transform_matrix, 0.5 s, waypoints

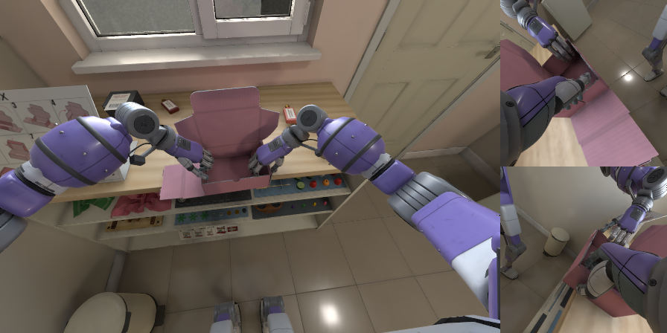R 435 -98 896, 0 7 -100, -14 99 7, 29, tips 15 34 123, 21 78 125, 4 78 124, -12 77 122. L 460 149 920, 12 25 -96, -6 97 24, 0, tips 65 -95 79, 23 -80 105, 5 -84 111, -13 -78 106. Base. Head -6 54. Camera 109 -9 1391, 59 -6 -81, -10 -99 0
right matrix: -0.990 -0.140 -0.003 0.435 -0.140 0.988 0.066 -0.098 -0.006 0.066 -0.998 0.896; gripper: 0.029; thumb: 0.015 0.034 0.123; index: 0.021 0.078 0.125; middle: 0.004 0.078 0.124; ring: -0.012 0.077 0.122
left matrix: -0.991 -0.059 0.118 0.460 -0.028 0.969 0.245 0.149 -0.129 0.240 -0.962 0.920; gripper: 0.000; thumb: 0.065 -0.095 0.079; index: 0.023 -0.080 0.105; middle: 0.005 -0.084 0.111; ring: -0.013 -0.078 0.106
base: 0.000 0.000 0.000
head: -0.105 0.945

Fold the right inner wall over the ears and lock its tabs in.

right matrix: -0.990 -0.143 -0.008 0.437 -0.144 0.987 0.070 -0.095 -0.002 0.071 -0.997 0.892; gripper: 0.010; thumb: 0.017 0.054 0.116; index: 0.021 0.072 0.124; middle: 0.004 0.076 0.124
left matrix: -0.995 -0.056 0.080 0.459 -0.030 0.955 0.296 0.157 -0.093 0.292 -0.952 0.902; thumb: 0.064 -0.096 0.079; index: 0.024 -0.082 0.106; middle: 0.005 -0.090 0.116; ring: -0.014 -0.084 0.109
